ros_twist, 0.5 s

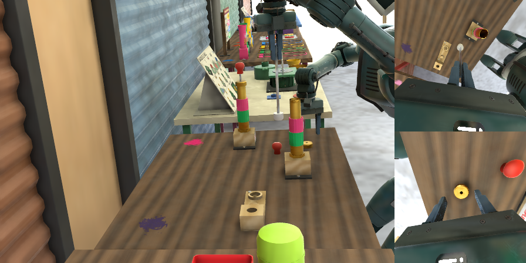R 305 -268 778, 0 0 -100, 97 24 0, 66. L 398 65 1120, 1 0 -100, -97 -26 -1, 7. Base. Camera 362 1486 1339, 19 -94 -29, -98 -17 -10

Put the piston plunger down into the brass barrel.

right_twist: {linear: {x: 0.000, y: 0.000, z: 0.000}, angular: {x: 0.00, y: 0.00, z: 0.00}}
right_gripper: {position: 0.066}
left_twist: {linear: {x: -0.102, y: -0.141, z: 0.093}, angular: {x: 0.00, y: 0.00, z: 0.14}}
left_gripper: {position: 0.000}
cmd_vel: {linear: {x: 0.000, y: 0.000}, angular: {z: 0.000}}
